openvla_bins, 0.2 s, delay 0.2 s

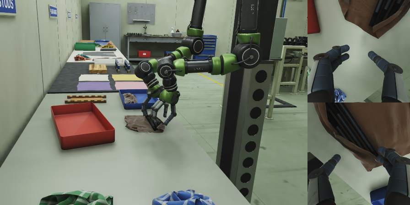R 6 57 1407, -3 97 23, -95 -9 29, 90, tips 0 -54 146, 12 53 147, -12 52 147. L 32 81 1206, -34 93 12, 82 24 52, 45, tips 0 32 146, 12 -30 146, -12 -30 147. Base. Camera 1316, 4 -96 -29

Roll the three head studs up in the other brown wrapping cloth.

135 128 129 128 128 128 181 128 128 128 128 128 128 128 128 128 128 128 128 128 128 128 91 128 128 128 128 128 128 128 128 128 128 128 128
